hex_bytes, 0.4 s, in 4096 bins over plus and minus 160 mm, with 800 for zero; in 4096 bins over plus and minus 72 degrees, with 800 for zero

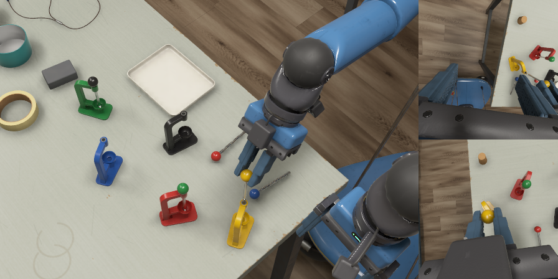R 62 871 470, -37 85 -38, -72 0 69, 20. L 167 780 290, -26 96 1, -64 -19 75, 94. Camera 1076, -1 85 53, 100 1 0

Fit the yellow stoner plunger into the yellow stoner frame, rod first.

7DC7FE844800800800FFA800800800800800800000
